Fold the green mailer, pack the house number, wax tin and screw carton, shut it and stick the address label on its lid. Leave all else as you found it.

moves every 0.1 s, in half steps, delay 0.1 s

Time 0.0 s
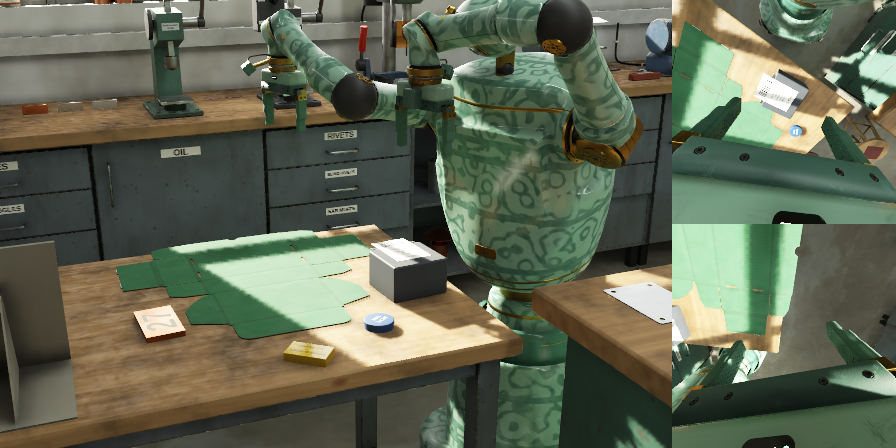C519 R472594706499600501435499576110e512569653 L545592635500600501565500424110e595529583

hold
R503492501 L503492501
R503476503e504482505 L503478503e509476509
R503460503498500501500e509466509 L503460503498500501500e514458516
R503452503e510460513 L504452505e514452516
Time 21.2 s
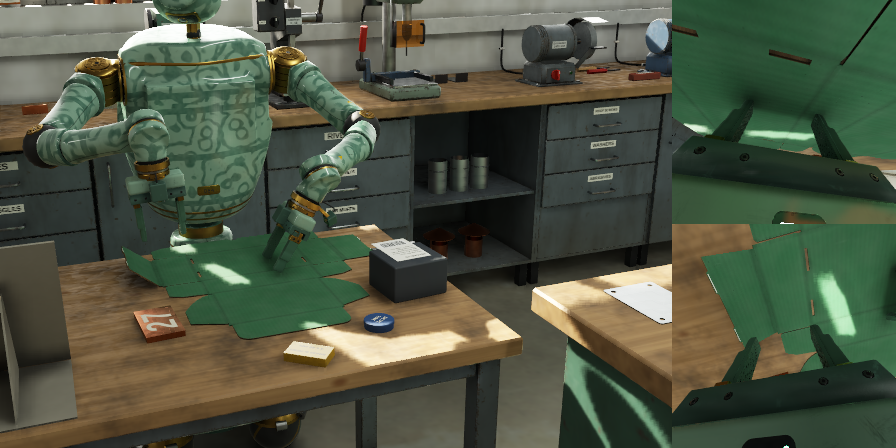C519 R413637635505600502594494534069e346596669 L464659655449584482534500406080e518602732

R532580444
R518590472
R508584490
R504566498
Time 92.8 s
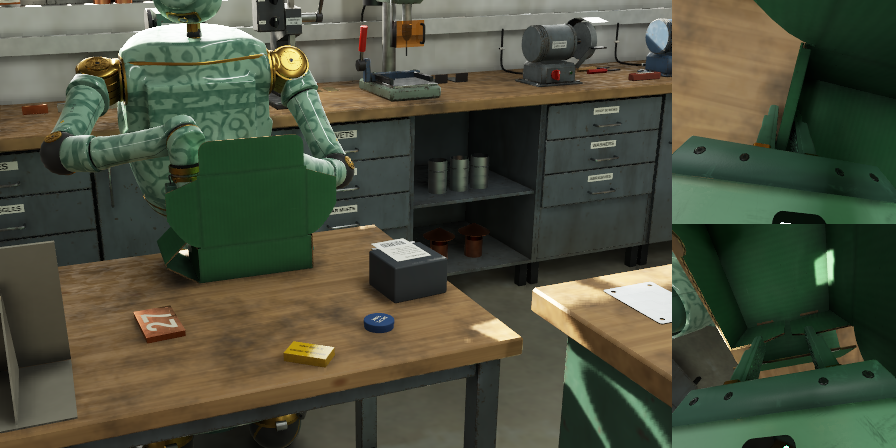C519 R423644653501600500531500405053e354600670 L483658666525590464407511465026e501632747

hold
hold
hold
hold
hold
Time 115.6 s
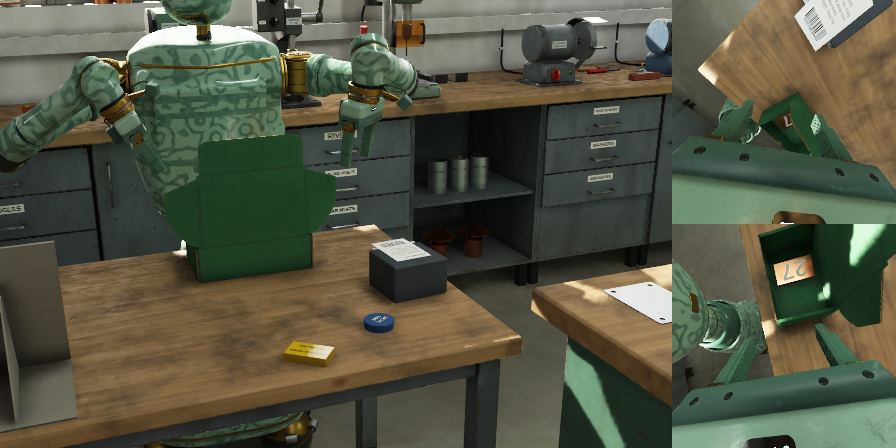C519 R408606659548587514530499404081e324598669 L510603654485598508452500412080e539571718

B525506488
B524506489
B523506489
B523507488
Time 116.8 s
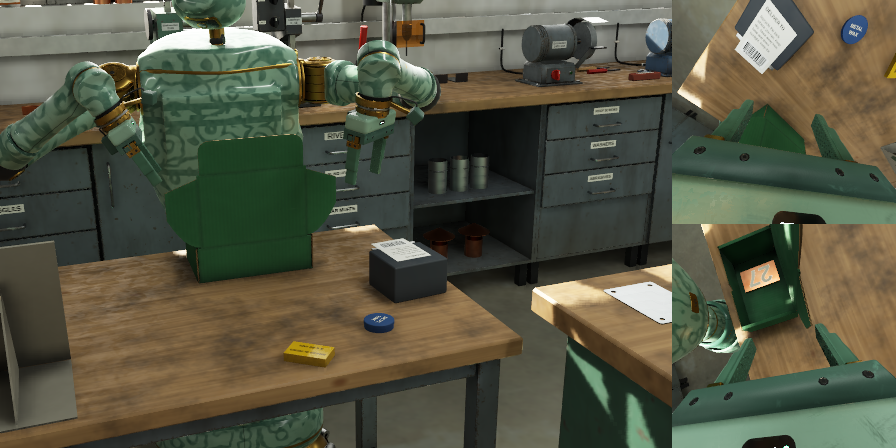C519 R412606637549587510521500402081e329598654 L513603623486598510445500417080e547571683

B505501497
hold
hold
hold
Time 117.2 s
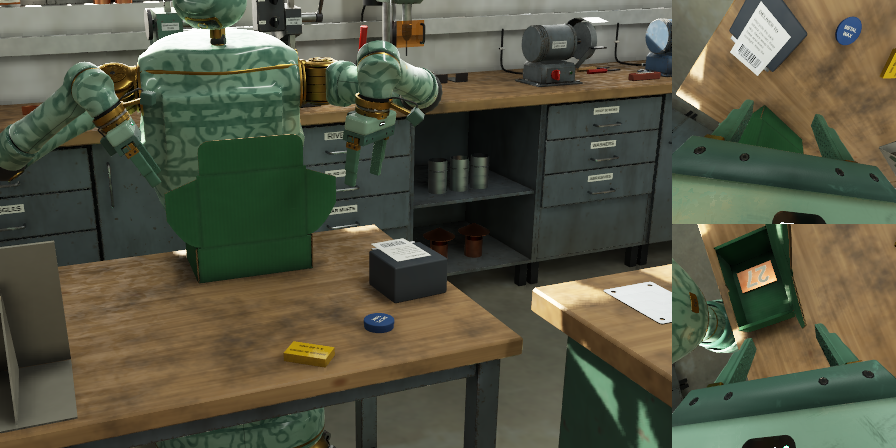C519 R412606635549587510520500402081e329598652 L513603620486598510444500417080e548571679

L505518472499462503503
L509540441497422503506
L510548430498408505500
L508546431497406503500
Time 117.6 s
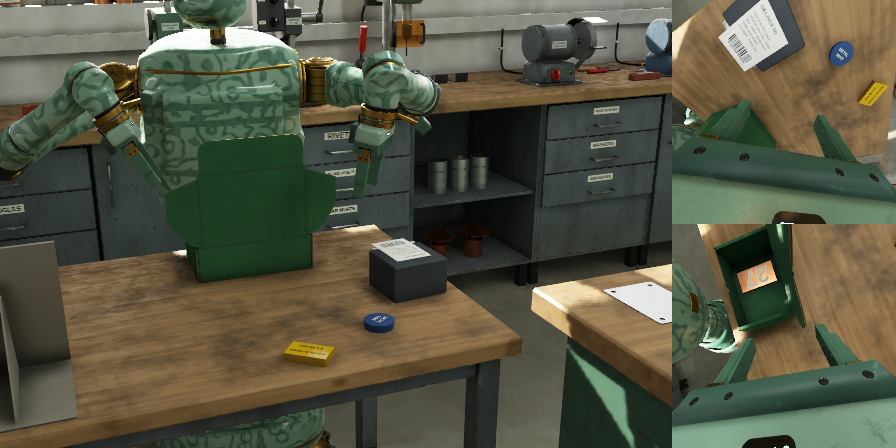C519 R412606635549587510520499402081e329598653 L514608612481598504478499402086e546573678

L508546431495406504500
L510546430495406504505
L510546430495408504500
L510548430495408502503
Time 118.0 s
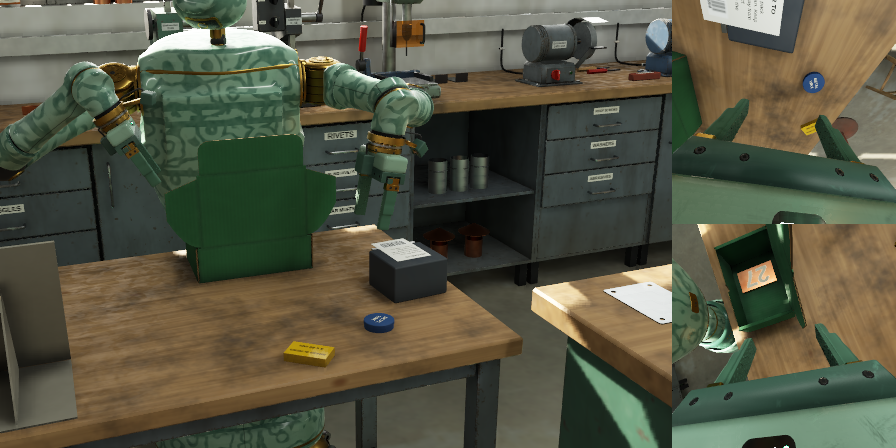C519 R412605635549587510520499402081e329598653 L516618597481597489546499411091e541577674

L510554430495408502500
L509566432495412504500
L505590454496438502500
L504604474496464500500
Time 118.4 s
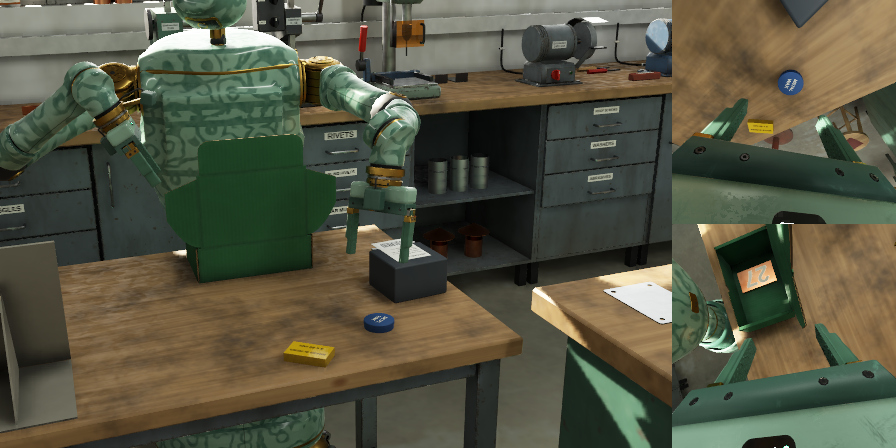C519 R412606635549587510520499402081e329598653 L518632582489597478590500456094e532581668

L501572488496484500500
L501524497
hold
hold
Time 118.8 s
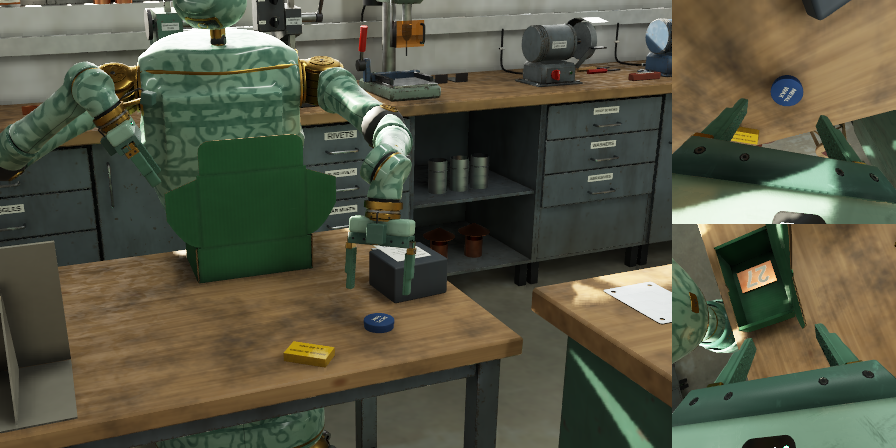C519 R412605635549587510520499402081e329598652 L518644580491597475594500466094e527587666

L501542493501498502491
L501578487
L500576489
L501552497
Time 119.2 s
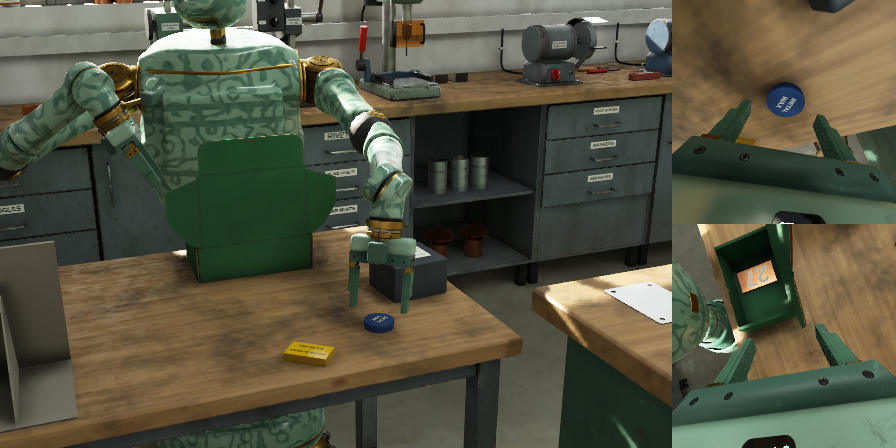C519 R412606635549587510520500402081e329598653 L518655578491597476594501467085e520590664

L501526502
hold
hold
L500498500500500500460
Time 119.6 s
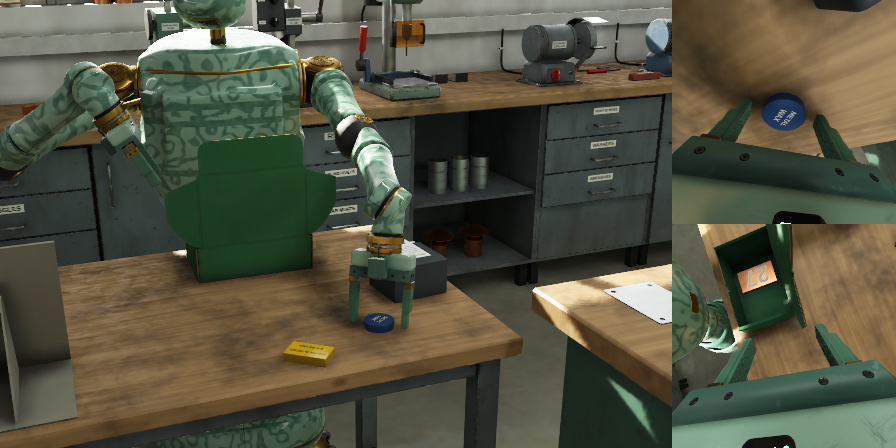C519 R412605635549587510520499402081e329598653 L519660578491597476594501467085e513591662

L500498500500500500460
L500498500500500500460
L498498501500500500490
L499498503500500500490
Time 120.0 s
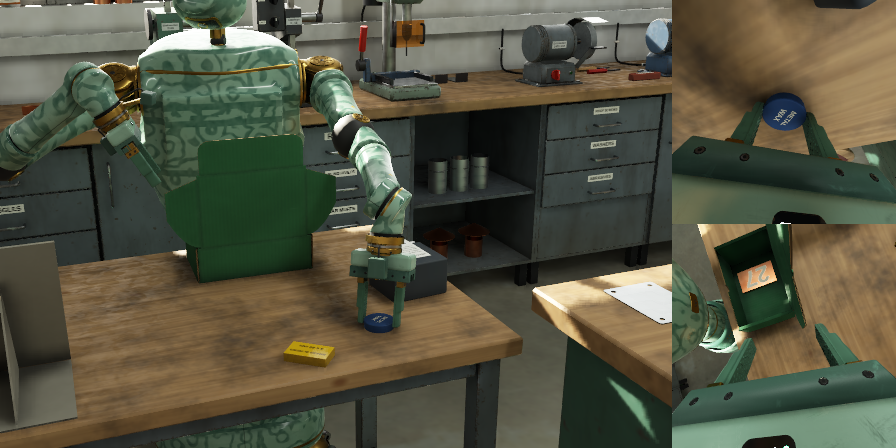C519 R412606635549587510520499402081e329598653 L519660578491597476594501467054e511591661

L501498502499500498490
Le492498497
L501500502500500500500
hold
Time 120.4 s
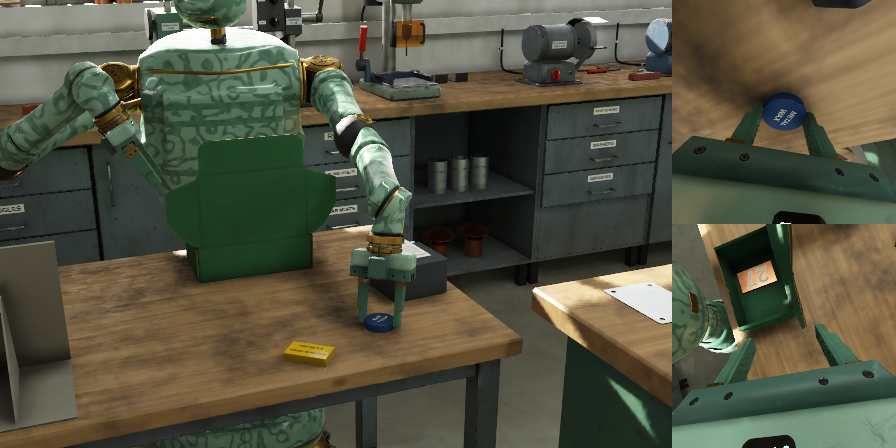C519 R412605635549587510520499402081e329598653 L519659578491597475594500467054e512591662

hold
hold
hold
R457498493 L500470500
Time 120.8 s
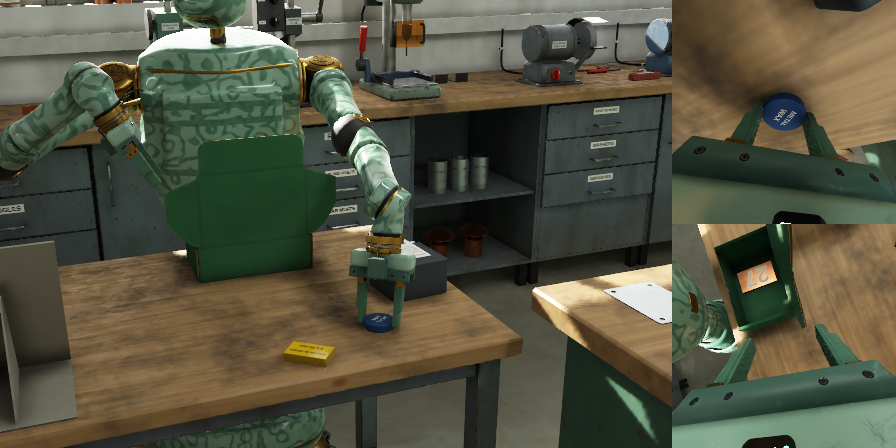C519 R412606635549587510520499402081e329598653 L519660578491597476594500467054e511590661

R416498483 L500440500
R394498480 L500420504
R380500477e432478568 L499412503
R390500479e445478562 L500404500
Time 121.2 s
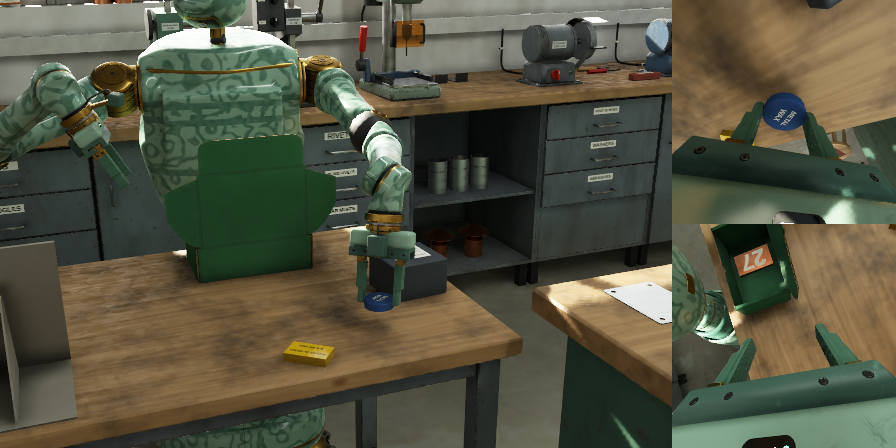C519 R394605631549587510520499402081e319595661 L519647578492597475594500467054e520589664

R438500489 L498402501
R481500497 L501416502
L501456502
hold
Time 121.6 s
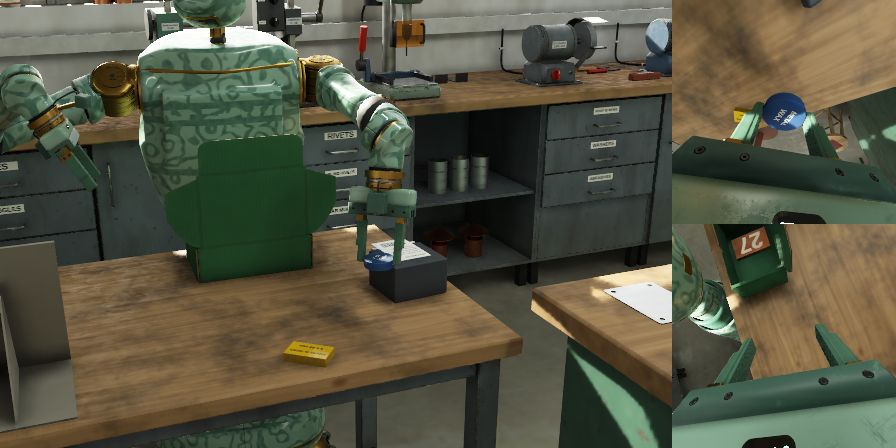C519 R383606629549587510520499402081e311592670 L519629578491597475594500467054e524582664

hold
hold
B500499502
B500497508
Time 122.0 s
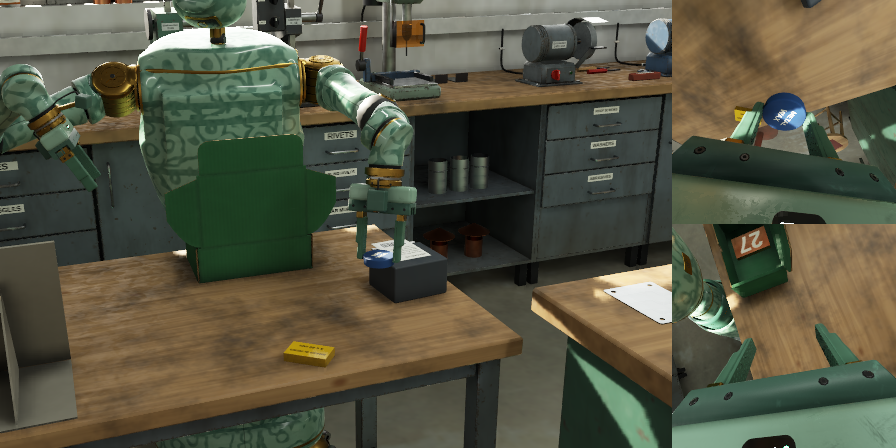C519 R383606629549587510520500402081e311592670 L519628578491597476594500467054e524581664

L500498500 B499494518
B498490529
R499498503 B497486540
B497483550
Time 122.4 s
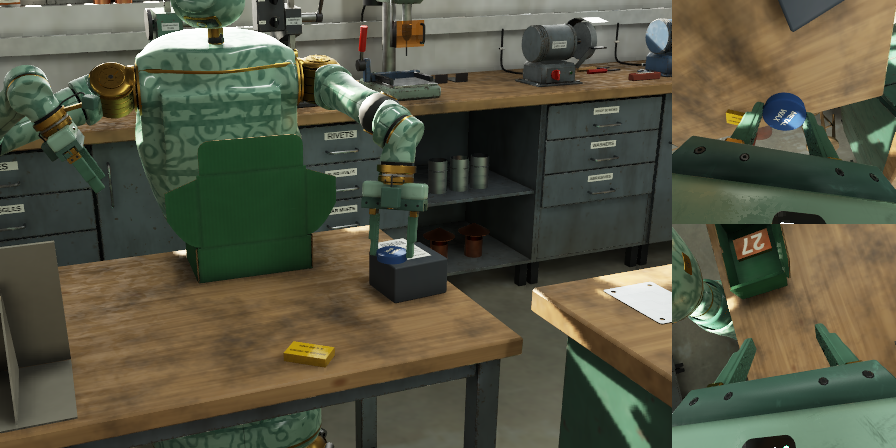C519 R387606626548587513527500404081e313592664 L526628584493597475596500473054e525581669

B497480558
B496478565
B496476571
B496474575
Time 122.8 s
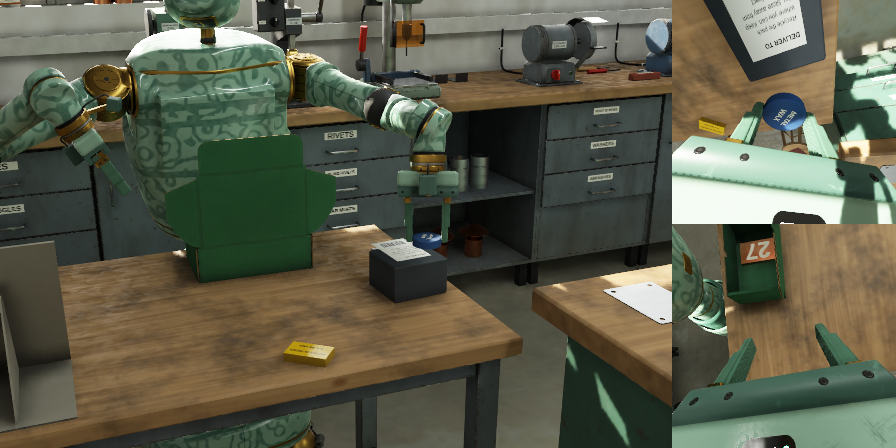C519 R400606620545587522544500410081e320592644 L545629604497597474600500491054e529581686

B496472579
B496472579
B496473578
B496474577
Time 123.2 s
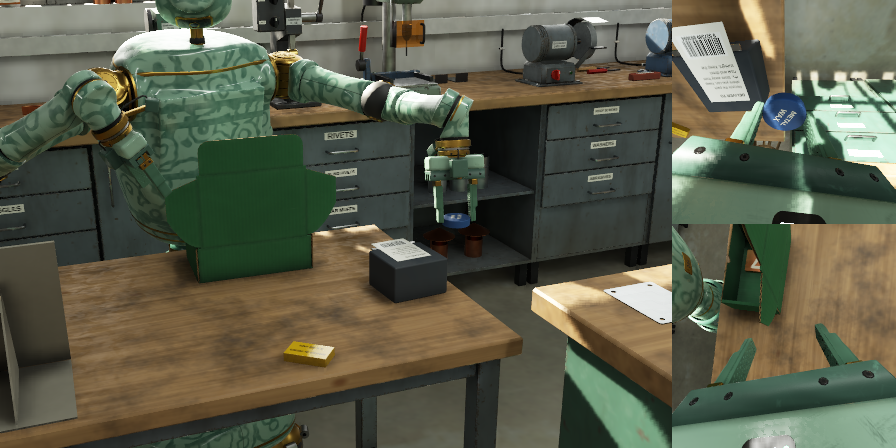C519 R418606615539587532564500423081e334592621 L563628634503597474599500515054e528581709

B496475572
B496477567
B497480559
B497482552
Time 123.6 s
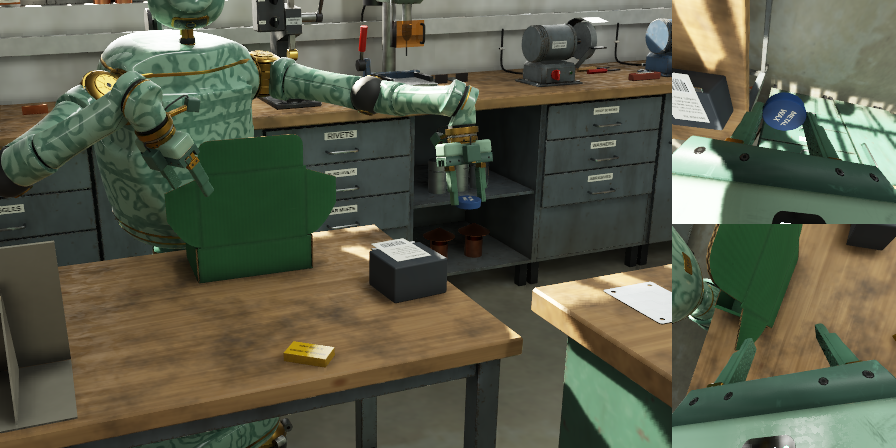C519 R435606615531587539579500438081e353592602 L572628663509597476594500535054e522581731

B497485543
B498488533
B499492522
B499496511
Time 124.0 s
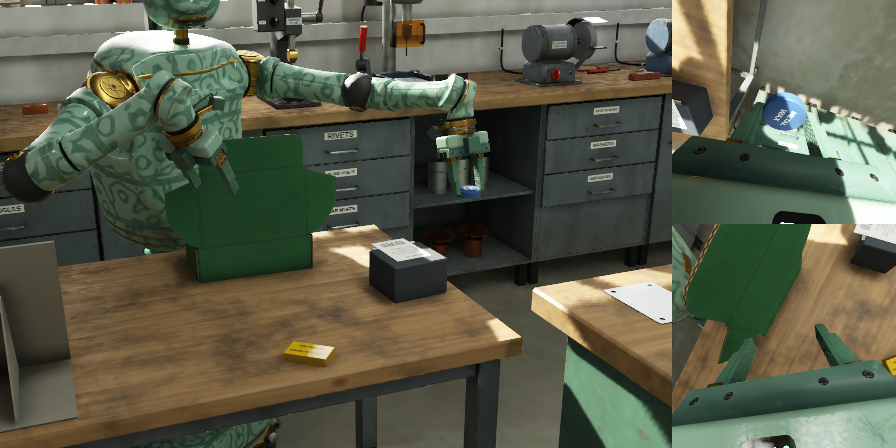C519 R445605616526587542585500448081e366592593 L575628681512597477589500546054e517581743

hold
hold
hold
hold
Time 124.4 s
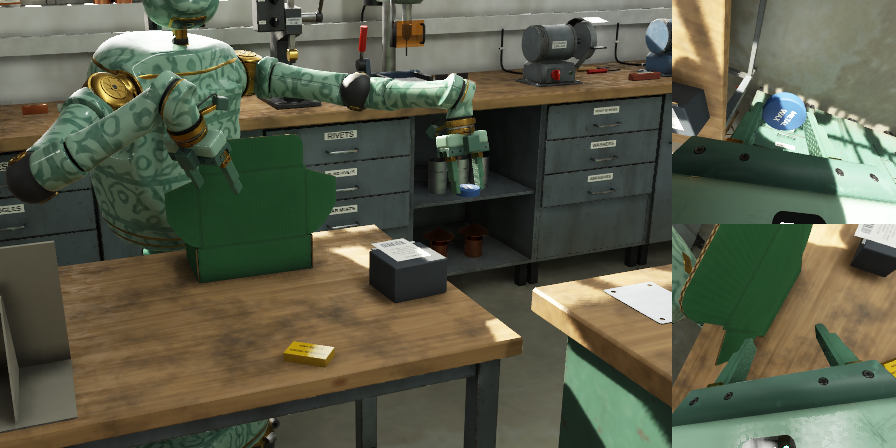C519 R446605617526587543586500449081e368592591 L575628682512597477588500547054e516581744

R526514460499526503500
R553530419499550503500
R564536403499558503500
R563536401498560505500e537526503
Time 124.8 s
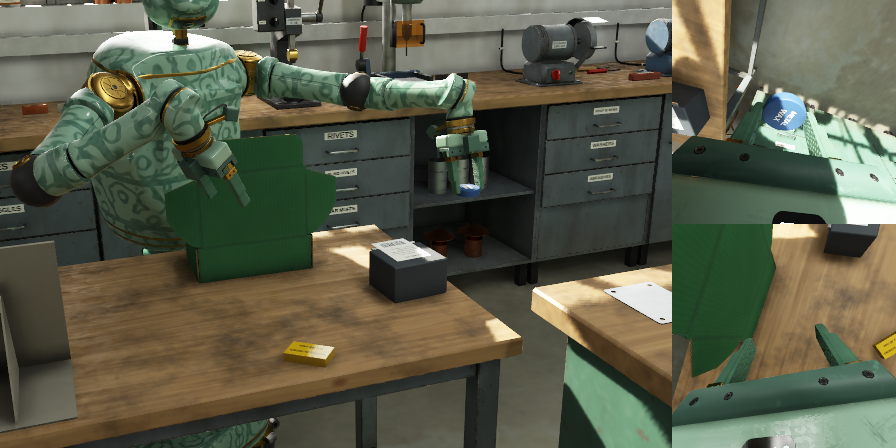C519 R453610605533587536572501430081e369593592 L575628682512597477588500547054e516581744

R565534401498562505500e546526505
R563534401497562503503e549522506
R563536401497562503500e553520507
R565536401497562503500e563516509
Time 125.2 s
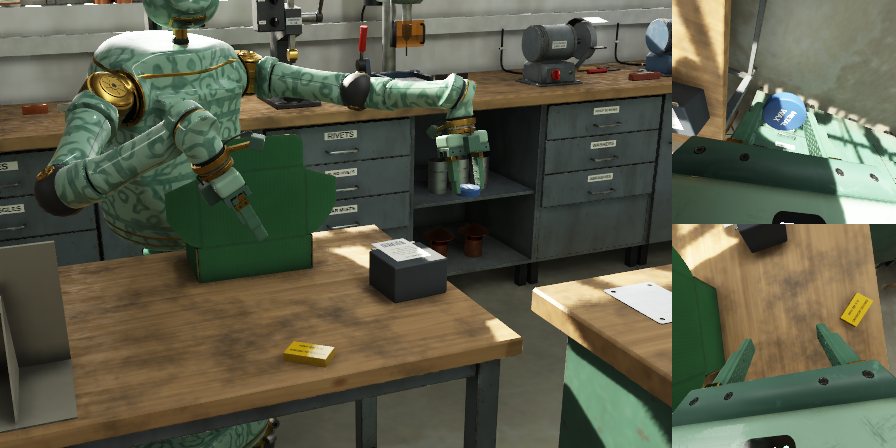C519 R467618584542589518534503406084e379598592 L575628682512597477588500547054e516581744

R565536401495562504500e570512510
R563536401495562504500
R560540405495560504500
R558550410495556502500
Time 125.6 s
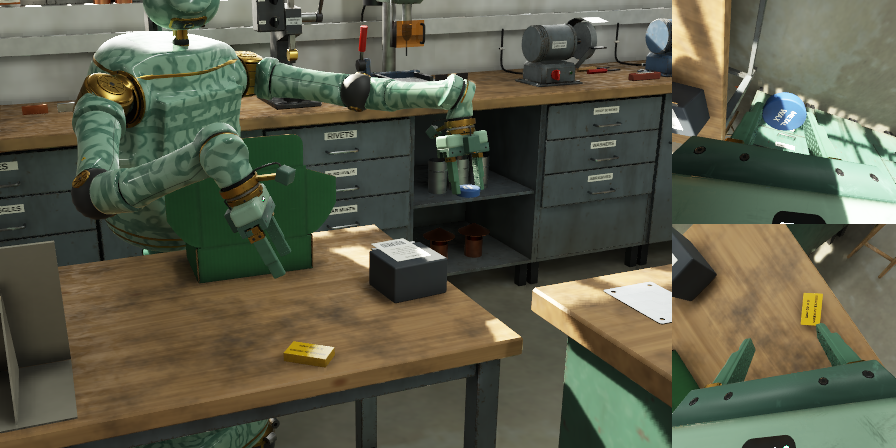C519 R480626563541591498490503401084e394601594 L575628682512597477588500547054e516581745

R542576437496540502500
R520592467496522500500
R507564486496510500500
R500522496
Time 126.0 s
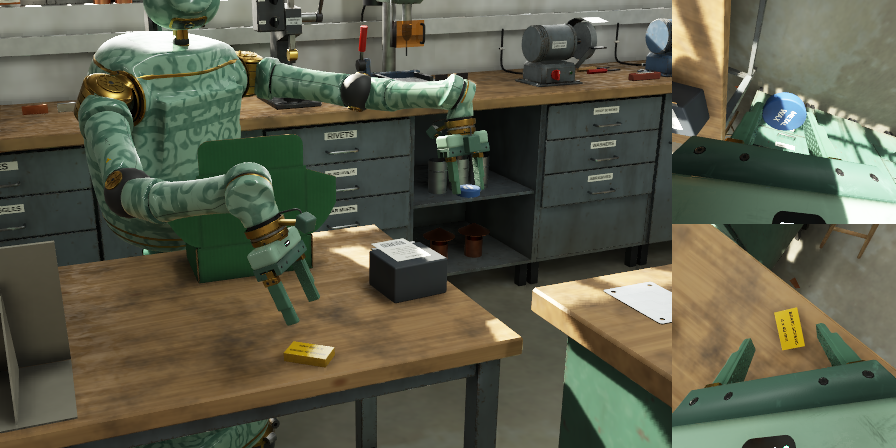C519 R488643551538592487466501406084e408602599 L575629682512597477588500547054e516581745

hold
hold
R506544495499500498490
R513582490
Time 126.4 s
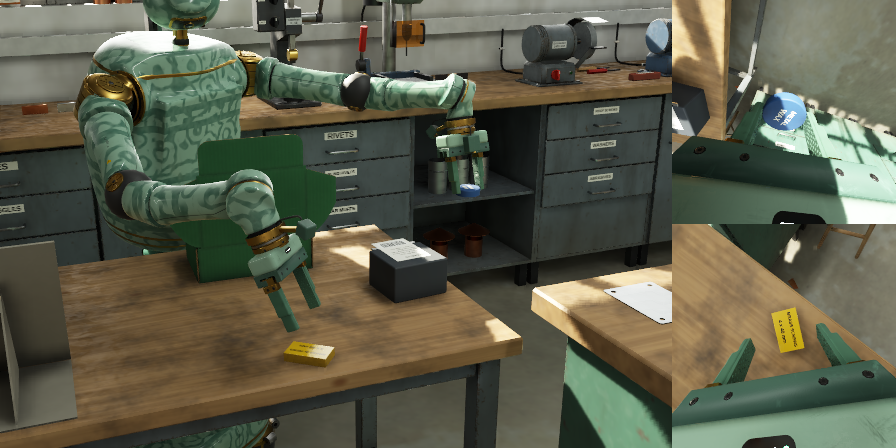C519 R488644551538591486465500406084e408603599 L575628682512597477588500547054e516581744

R510580493
R504552498
R498526501
hold
